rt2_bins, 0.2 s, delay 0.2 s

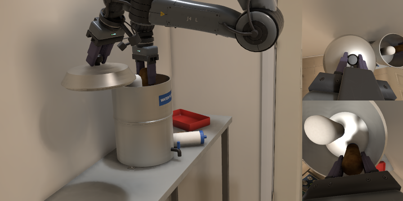R 451 -171 980, 0 1 -100, 89 -46 0, 52. L 439 158 1117, 54 -18 -82, -31 -95 0, 31. Base. Camera -231 1176 1323, 43 -86 -27, -90 -43 -6

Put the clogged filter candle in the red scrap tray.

0 128 128 130 127 129 150 142 128 128 128 128 128 128 254 128 128 128
